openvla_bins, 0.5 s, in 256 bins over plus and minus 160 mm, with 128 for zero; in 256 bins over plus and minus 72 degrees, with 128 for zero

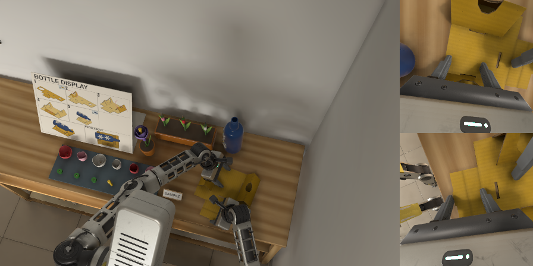R 66 315 1664, -34 16 93, 39 -87 30, 62. L 97 178 1722, 46 51 73, -39 85 -34, 66. Camera 1673, -4 -39 -92

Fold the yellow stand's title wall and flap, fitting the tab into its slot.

130 110 107 128 128 128 139 128 128 128 128 128 128 155
